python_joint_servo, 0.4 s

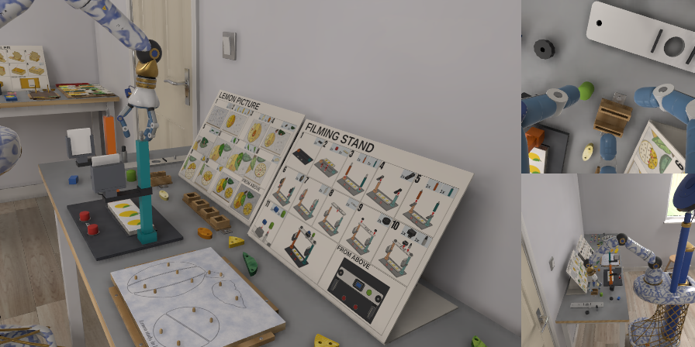R joints 4 46 10 85 -8 58 22, 559 26 126, -15 1 -99, 96 -24 -14, 60, tips 0 -39 144, 32 19 142, -32 19 142. Torso joints 588. Base. Camera 167 -1270 476, 51 79 -33, 85 -53 4
arm.servo_j([0.077, 0.807, 0.182, 1.480, -0.135, 1.013, 0.384])
arm.gripper.move(0.060)
arm.move_thumb(0.000, -0.039, 0.144)
arm.move_index(0.032, 0.019, 0.142)
arm.move_middle(-0.032, 0.019, 0.142)
torso.move(0.588)
base.move(0.000, 0.000, 0.000)

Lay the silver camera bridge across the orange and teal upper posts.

arm.servo_j([-0.040, 1.050, 0.230, 1.191, -0.187, 1.078, 0.305])
arm.gripper.move(0.063)
arm.move_thumb(0.000, -0.040, 0.141)
arm.move_index(0.034, 0.020, 0.142)
arm.move_middle(-0.034, 0.020, 0.142)
